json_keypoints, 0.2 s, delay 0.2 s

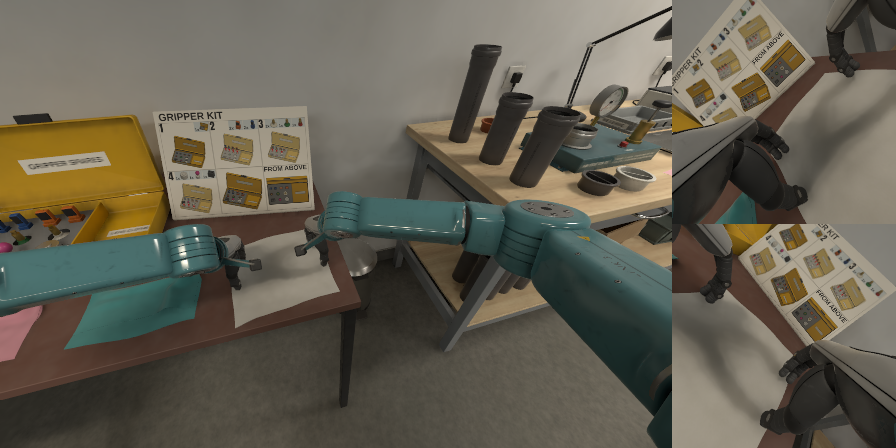R 604 -86 24, 2 0 -100, 98 17 2, 54, tips 15 13 124, 21 82 126, 4 82 125. L 586 104 22, 3 1 -100, -100 6 -3, 54, tips 15 -13 124, 21 -82 125, 4 -82 125. Base. Head -14 41. Camera 171 -21 498, 73 -19 -66, -25 -97 0
{"right": {"points": [601.2, -86.6, 143.5, 567.4, -92.6, 22.6, 640.5, -79.9, 24.4], "thumb": [14.9, 12.7, 124.4], "index": [21.1, 81.9, 125.6], "middle": [4.0, 81.9, 125.5]}, "left": {"points": [583.0, 103.4, 142.3, 549.6, 106.4, 21.3, 623.2, 102.2, 23.4], "thumb": [14.7, -12.9, 124.3], "index": [21.2, -81.5, 125.4], "middle": [4.1, -81.8, 125.3]}, "base": [0.0, 0.0, 0.000], "head": [-0.250, 0.720]}

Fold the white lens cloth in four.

{"right": {"points": [605.6, -84.8, 144.5, 566.6, -93.4, 24.6, 644.4, -76.6, 24.5], "thumb": [15.0, 9.4, 124.4], "index": [21.1, 84.3, 125.6], "middle": [4.1, 84.7, 125.4]}, "left": {"points": [581.6, 103.2, 144.0, 542.8, 104.0, 23.8, 621.9, 104.0, 24.2], "thumb": [14.7, -9.7, 124.2], "index": [21.2, -84.2, 125.3], "middle": [4.1, -84.5, 125.2]}, "head": [-0.252, 0.720]}
